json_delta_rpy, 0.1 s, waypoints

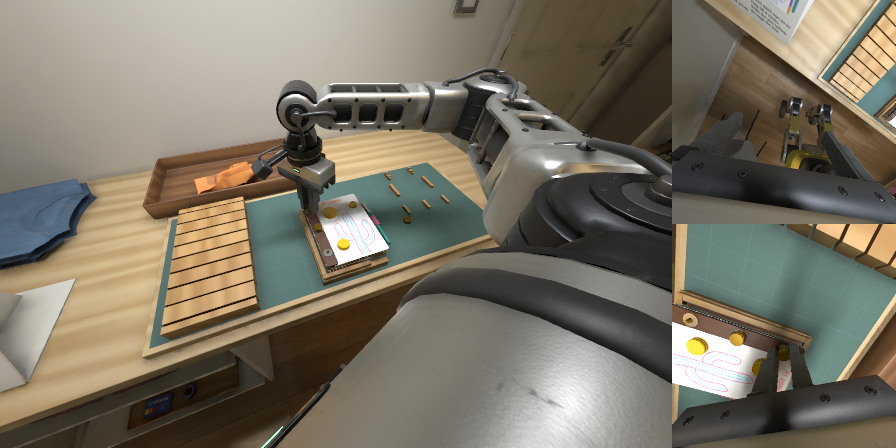R 416 -252 83, 0 0 -100, 98 21 0, 17. L 298 248 364, 0 0 -100, 0 -100 0, 110. Base. Head -41 48. Camera 99 -52 426, 51 -45 -74, -66 -75 0

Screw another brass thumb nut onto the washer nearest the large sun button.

{"right": {"position": {"x": 0.2, "y": -1.0, "z": -0.4}, "rotation": {"roll": 0.3, "pitch": 0.2, "yaw": -55.9}, "grip": 0.00}, "left": {"position": {"x": 0.0, "y": 0.5, "z": -0.2}}, "head": {"pan": 0.3, "tilt": -0.2}}
